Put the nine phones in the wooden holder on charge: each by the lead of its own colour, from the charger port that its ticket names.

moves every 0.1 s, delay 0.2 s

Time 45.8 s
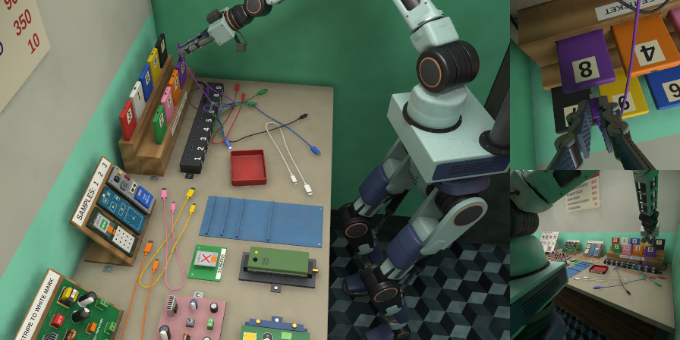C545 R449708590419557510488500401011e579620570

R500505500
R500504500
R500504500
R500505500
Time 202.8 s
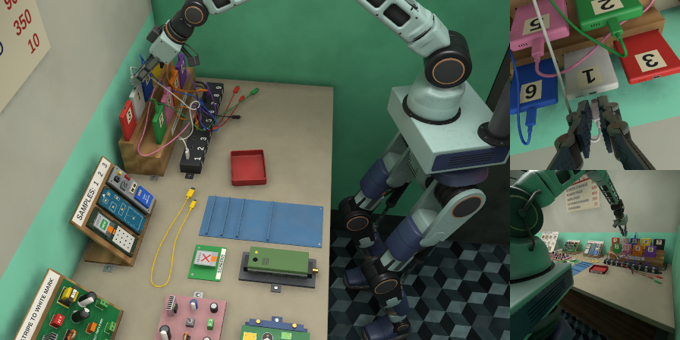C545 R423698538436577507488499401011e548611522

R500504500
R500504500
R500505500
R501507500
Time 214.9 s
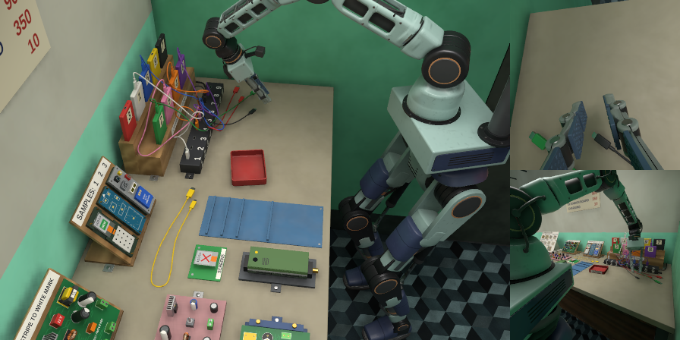C545 R510740573551585511514504401026e542628538

R500514500
hold
hold
hold
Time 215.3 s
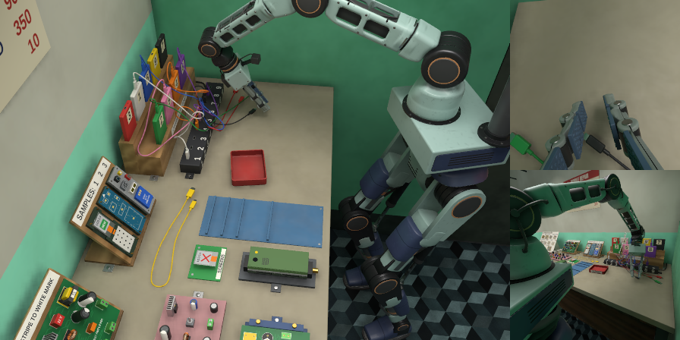C545 R510748573554584507514499401026e539639542

R497490499500499500500
R494480498500497500500
R493477497500493501500
R495481496499488501500
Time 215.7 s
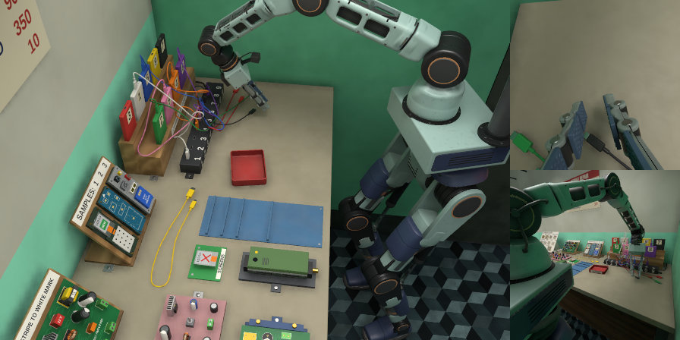C545 R509745573554584508515499401026e539638542

R499485499499483501500
R502488502499479501500
R504488508500478499500
R502488511502479497500
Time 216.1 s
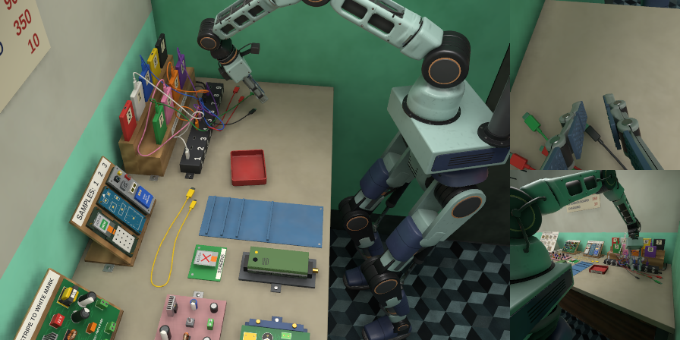C545 R508737573550585517535499406026e541630538

R492497507504478495500
R481508498506478494500
R477521492507481495500
R480529492506484496500
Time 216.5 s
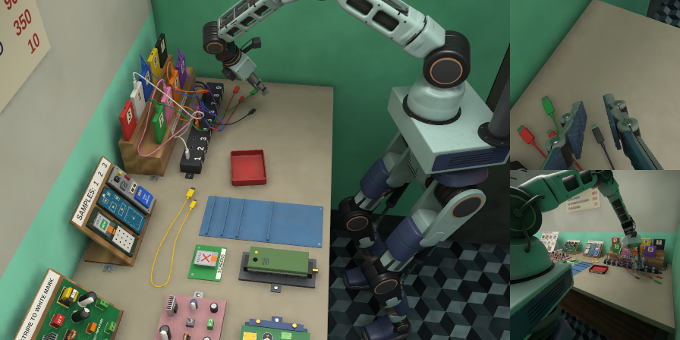C545 R506735576545582536564499423026e543624533

R489529496504490497500
R495522499
R499512500
R500504499
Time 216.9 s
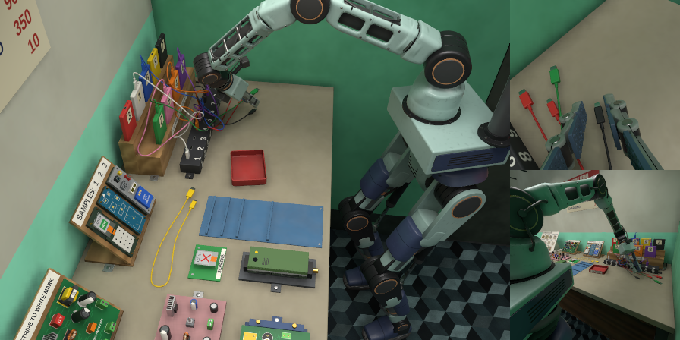C545 R499746573541576550577500436026e536634525

hold
hold
R500500500500499500496
R500502500
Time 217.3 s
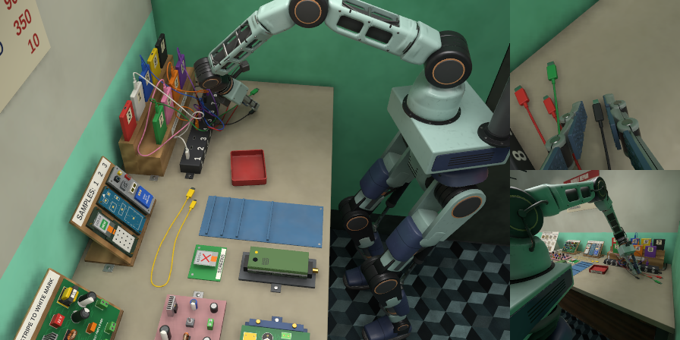C545 R499748573541576550577500436026e535637525

R500505500499500500500
R501506500
R501506500
R500505500
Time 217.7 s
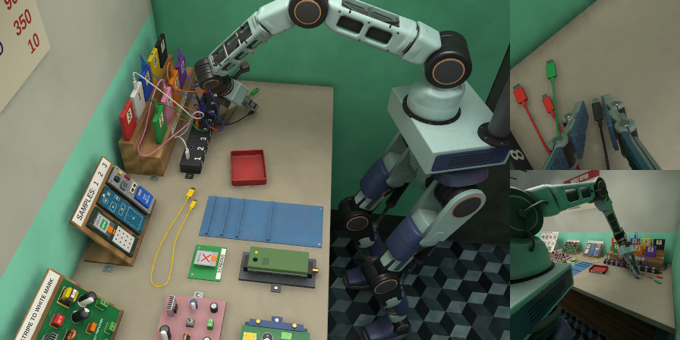C545 R499749573541577550578500437022e535637525

R499505500
R500506500
R500506500
R500506500
